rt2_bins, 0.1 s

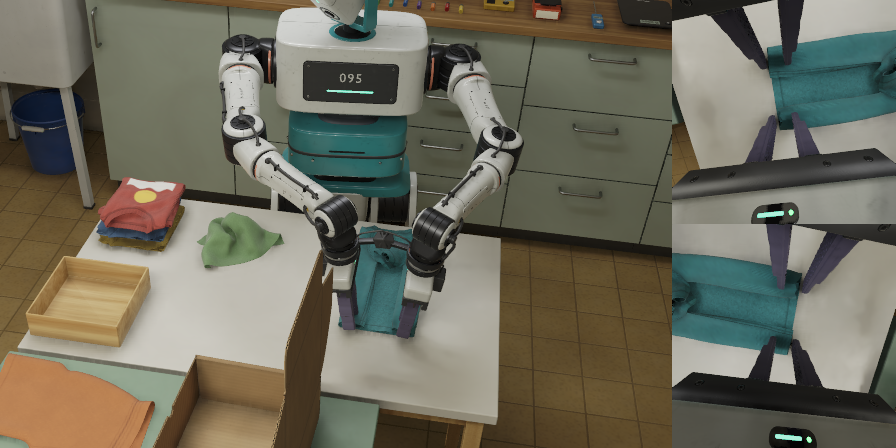R 572 17 25, -8 14 -99, 99 -13 -10, 30. L 587 124 25, -12 -11 -99, -98 14 10, 30. Base. Camera 1850 -19 1184, -81 0 -59, -2 100 3

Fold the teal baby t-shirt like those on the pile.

0 128 128 126 128 128 128 196 128 128 126 128 128 128 196 128 128 128
